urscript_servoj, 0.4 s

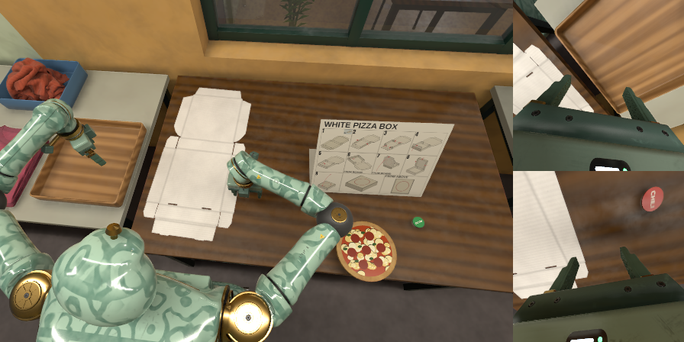R joints 99 44 -88 112 -128 111 33, 473 -179 93, -2 -1 -100, -1 -100 1, 76. L joints 109 57 -83 90 138 -128 32, 542 357 190, 0 1 -100, 73 68 1, 95. Torso joints 233. Base. Camera 139 -273 997, 42 7 -90, 10 -99 -3
servoj([1.7288, 0.7610, -1.5327, 1.9627, -2.2348, 1.9428, 0.5832]) # right
rq_move(79) # right
servoj([1.8955, 0.9972, -1.4485, 1.5773, 2.4145, -2.2273, 0.5589]) # left
rq_move(35) # left
set_torso([0.233])
set_base([0.000, 0.000, 0.0000])

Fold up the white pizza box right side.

servoj([1.7224, 0.7741, -1.5319, 1.9762, -2.2379, 1.9357, 0.5865]) # right
rq_move(118) # right
servoj([1.7473, 0.8783, -1.3347, 1.6520, 2.3435, -2.2210, 0.0820]) # left
rq_move(53) # left
set_base([0.000, 0.000, -0.0001])
